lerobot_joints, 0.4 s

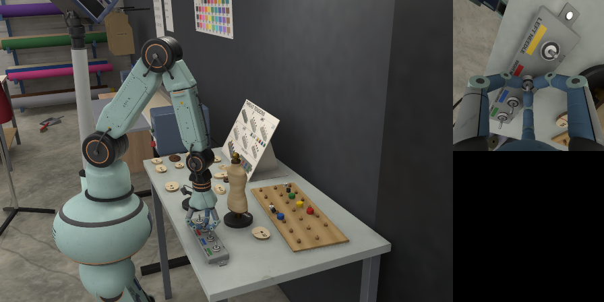R joints 33 28 138 11 11 -44, 265 -181 34, -1 0 -100, 100 -1 -1, 19, tips 0 -18 132, 15 8 132, -15 8 132. Torso joints 321. Base. Camera -75 -1384 782, 32 88 -35, 93 -35 -5
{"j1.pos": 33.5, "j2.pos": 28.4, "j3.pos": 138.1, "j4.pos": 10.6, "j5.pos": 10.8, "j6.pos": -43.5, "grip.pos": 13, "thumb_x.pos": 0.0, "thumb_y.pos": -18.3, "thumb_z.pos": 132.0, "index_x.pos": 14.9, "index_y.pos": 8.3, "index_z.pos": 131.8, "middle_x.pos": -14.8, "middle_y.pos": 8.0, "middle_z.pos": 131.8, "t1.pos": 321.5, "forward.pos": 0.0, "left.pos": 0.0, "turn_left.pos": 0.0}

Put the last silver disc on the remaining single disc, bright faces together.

{"j1.pos": 33.5, "j2.pos": 29.4, "j3.pos": 138.0, "j4.pos": 11.7, "j5.pos": 9.9, "j6.pos": -44.5, "grip.pos": 3, "thumb_x.pos": 0.0, "thumb_y.pos": -14.3, "thumb_z.pos": 129.8, "index_x.pos": 9.7, "index_y.pos": 4.5, "index_z.pos": 127.9, "middle_x.pos": -9.8, "middle_y.pos": 4.6, "middle_z.pos": 128.7, "t1.pos": 321.5, "forward.pos": 0.2, "left.pos": 0.0, "turn_left.pos": 0.0}
